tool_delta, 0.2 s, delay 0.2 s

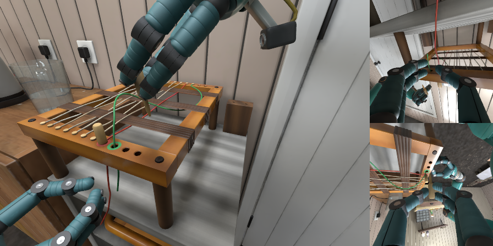R -43 42 169, -67 74 -6, -2 -10 -99, 7, tips 0 -13 146, 12 10 146, -12 11 146. L -138 198 141, 68 -1 74, -72 -20 66, 14, tips 0 16 145, 12 -15 147, -12 -15 146. Base. Head 12 30. Camera 279, 0 50 87, 100 0 0

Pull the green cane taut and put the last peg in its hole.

R497507504498500498493t500505498i500497498m500496499 L500500500500500500501t500500500i500500500m500499500
